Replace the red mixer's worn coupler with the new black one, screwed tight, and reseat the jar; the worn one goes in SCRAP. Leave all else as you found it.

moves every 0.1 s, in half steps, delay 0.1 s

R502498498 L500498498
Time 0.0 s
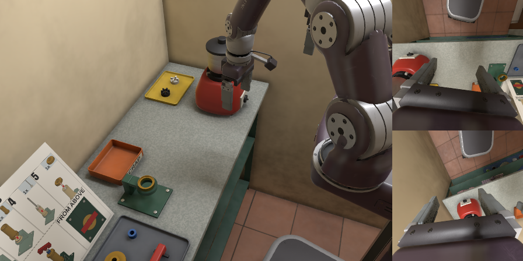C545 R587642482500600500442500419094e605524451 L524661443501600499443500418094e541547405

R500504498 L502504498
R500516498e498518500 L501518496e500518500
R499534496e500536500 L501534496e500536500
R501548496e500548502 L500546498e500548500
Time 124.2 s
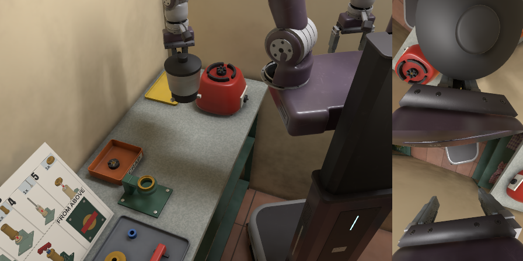C545 R619657495500600500401500489094e638539468 L482663487502599485402499482022e519553470

L575494579500528498500
L577494579500530498500
L577492581500530498500
L577492581500528500500
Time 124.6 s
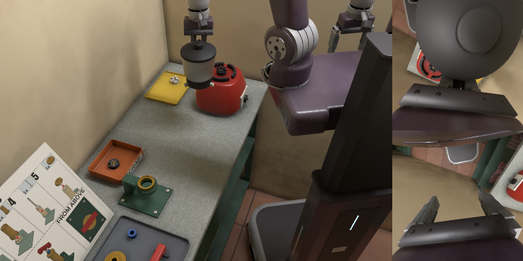C545 R619657495500600500401500489094e638539468 L497662504499599485400500503022e528553478

L579494579498528500500
L577494579500528500500
L572496575500528498500
L560504561500522498500
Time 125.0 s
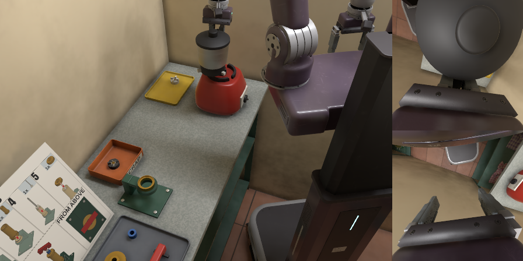C545 R619657495500600500401500489094e638539468 L514662522496599486403499525022e536554487

L544516543500516500500
L523524521500508500500
L509524507
L502514498
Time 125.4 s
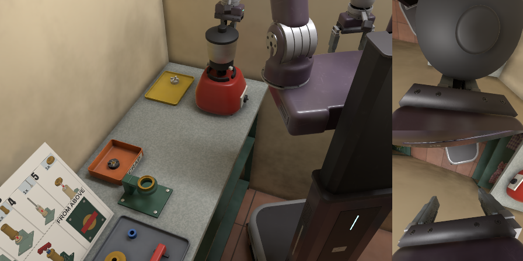C545 R619657495500600500401500489094e638539468 L523665532495599487407500537022e540558493

L501504496
L502498498
hold
L502496498496500502500
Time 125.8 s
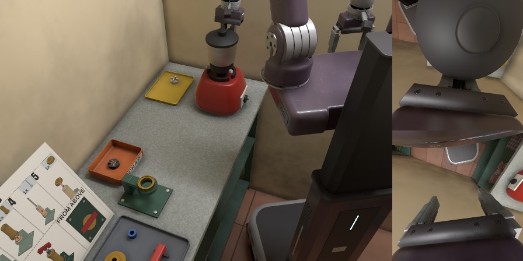C545 R619657495500600500401500489094e638539468 L523668532495599487407500537022e540560494

hold
hold
L502494498
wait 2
L501494496
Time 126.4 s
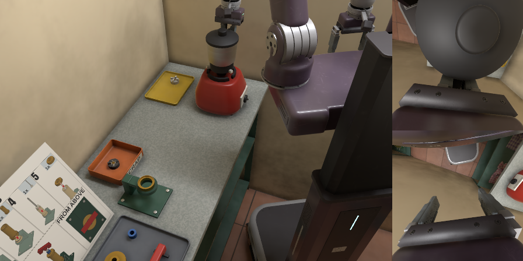C545 R619657495500600500401500489094e638539468 L523668532495599486407500537022e540560495

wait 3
L501498496
L501502496496502501500
L501504494496504501500
L501506496
L501506496
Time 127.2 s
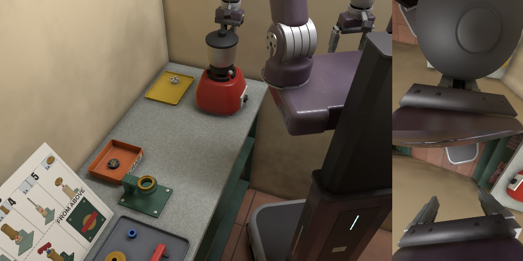C545 R619657495500600500401500489094e638539468 L523669532495599485408501538022e540561495

L502506498
L502506498
L502506498
L501506496
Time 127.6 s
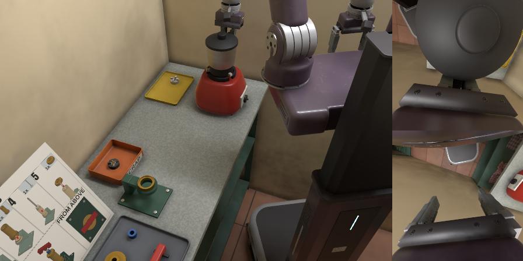C545 R619657495500600500401500489094e638539468 L523672532495599485408501538022e540562496

L501506496
L501506496
L501508496
L501508496
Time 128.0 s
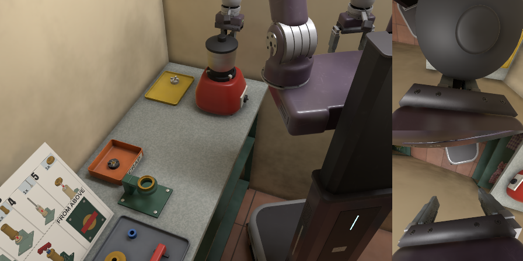C545 R619657495500600500401500489094e638539468 L523674532495599486408501538022e539564497

L502506498
L502504498
hold
hold
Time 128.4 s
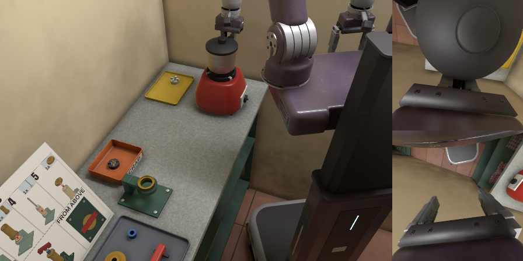C545 R619657495500600500401500489094e638539468 L523676532494599485408500538022e539565498

hold
L500496498
hold
hold
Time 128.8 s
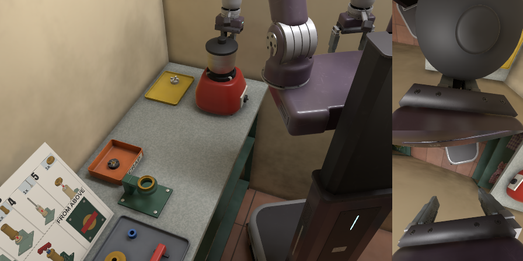C545 R619657495500600500401500489094e638539468 L523676532494599485408501538022e539565498

L502496498498500502500
hold
L502494498498500500500
hold
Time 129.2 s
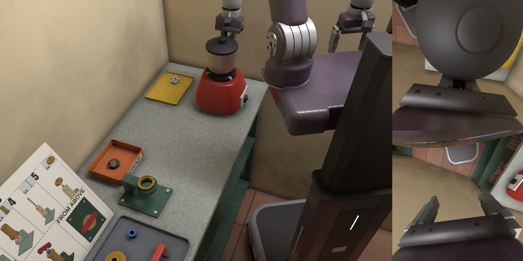C545 R619657495500600500401500489094e638539468 L523676532494599485408500538022e539565498

hold
L502494498498500500540
L502498498500500500540
L502500498500500500523
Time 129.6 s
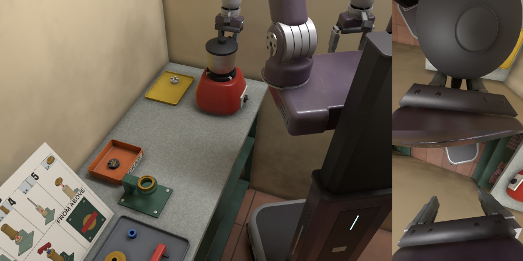C545 R619657495500600500401500489094e638539468 L523676532495599485408501538043e539565498

hold
L500498498500500500521
L499492496
L501480496500500500507
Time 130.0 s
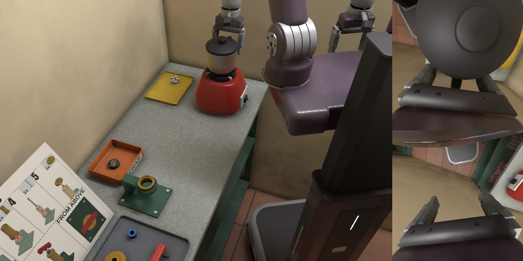C545 R619657495500600500401500489094e638539468 L523676532495599485408501538087e539565498

L503464496
L503452496
L501438496
L499426494
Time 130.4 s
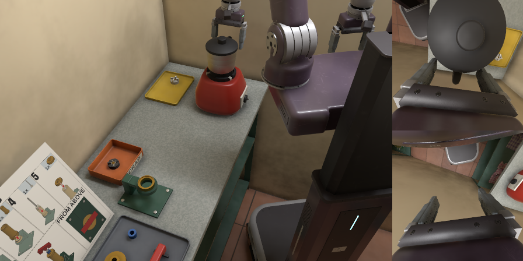C545 R619657495500600500401500489094e638539468 L524668531495599485408501538094e540561495

L498418486
L499410474
L508416455500500500500
L520434433
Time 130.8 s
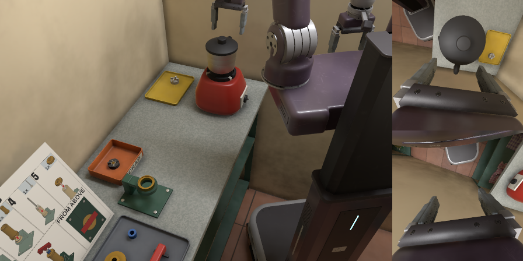C545 R619657495500600500401500489094e638539468 L523651528495599486408501538094e542552486

L527448424
L527458426
L523470443
L515480462
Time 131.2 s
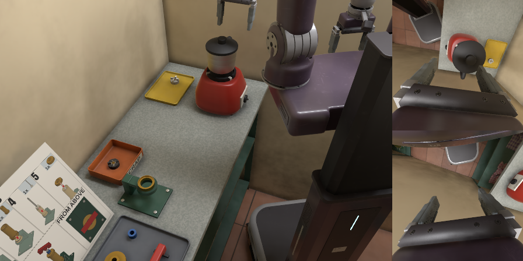C545 R619657495500600500401500489094e638539468 L528641514494599486408500538094e547542471

L509488479
L505494489
hold
hold
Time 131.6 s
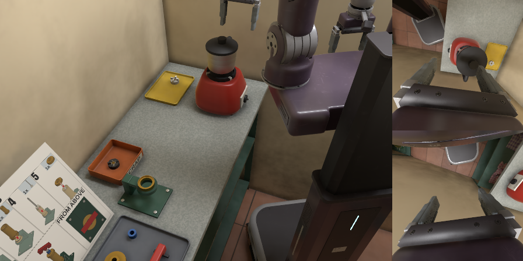C545 R619657495500600500401500489094e638539468 L530639510495599486408501538094e549540465

hold
hold
hold
hold
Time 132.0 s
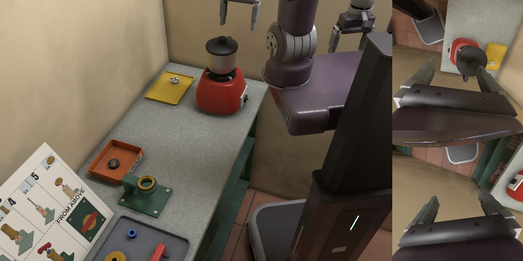C545 R619657495500600500401500489094e638539468 L530639510495599485408501538094e549540465

hold
L500500500
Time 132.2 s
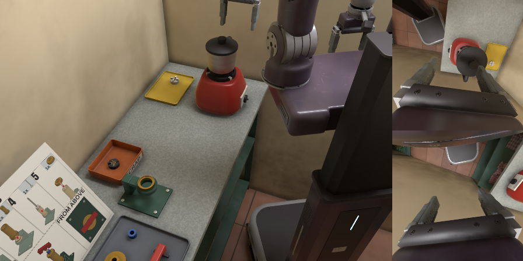C545 R619657495500600500401500489094e638539468 L530639510495599485408501538094e549540465

hold
hold
L502498498
done
